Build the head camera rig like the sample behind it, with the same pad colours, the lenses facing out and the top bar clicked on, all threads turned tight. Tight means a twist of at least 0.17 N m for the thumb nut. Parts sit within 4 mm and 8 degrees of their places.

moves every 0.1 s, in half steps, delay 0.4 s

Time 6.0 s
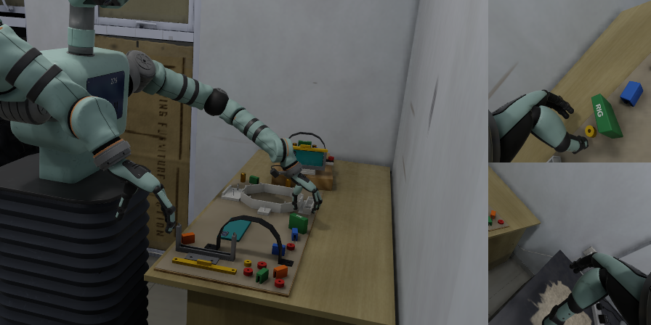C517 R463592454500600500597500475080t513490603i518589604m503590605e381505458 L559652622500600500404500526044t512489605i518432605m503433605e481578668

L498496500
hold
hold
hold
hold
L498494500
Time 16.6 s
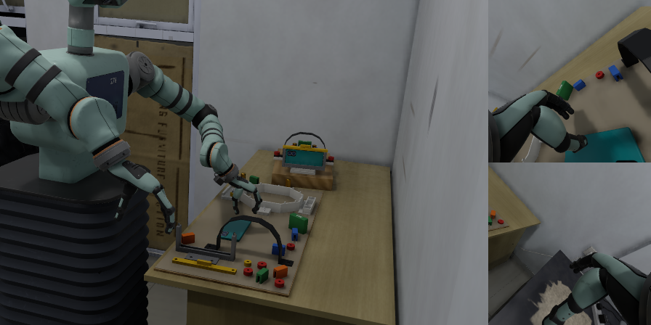C517 R463592454500600500597500475080t513490603i518589604m503590605e381505457 L511647601504600499403503477041t513487604i517434606m503434605e472592669

hold
hold
hold
R498494502 L498496502
Re502496512 L498494502e506502501
Re503496520 Le510510502
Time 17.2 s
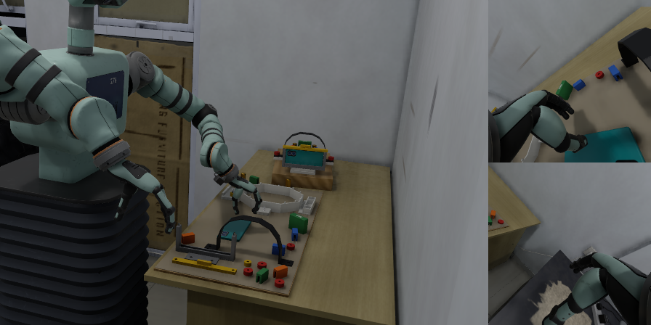C517 R463592454500600500597500475080t513490603i518589604m503590605e381505457 L511647601504600499403503477041t513487604i517434606m503434605e472592669

R498496502e502500526 Le511520504
Re496508525 Le513524504
Re487520520 Le515526504
Re484528515 Le515526504
R496496501e483530509 L498496500e512526502
R496498501e487526506 Le512522500
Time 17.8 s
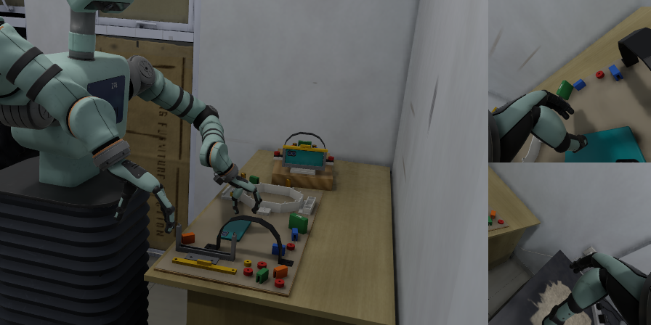C517 R463592454500600500597500475080t513490603i518589604m503590605e381504461 L511647601504600499403503477041t513487604i517434606m503434605e473594670

Re492520503 L498498500
R498498502
hold
hold
hold
